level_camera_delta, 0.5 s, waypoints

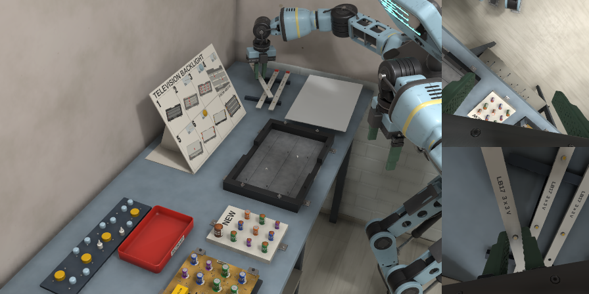R 166 954 1819, 1 100 1, 98 -1 20, 19. L 395 709 971, 1 100 3, 12 2 -99, 110. Base. Camera 1025, 0 59 81, 100 -1 0

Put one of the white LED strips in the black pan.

R529492476499426499481 L500500500 B500500500
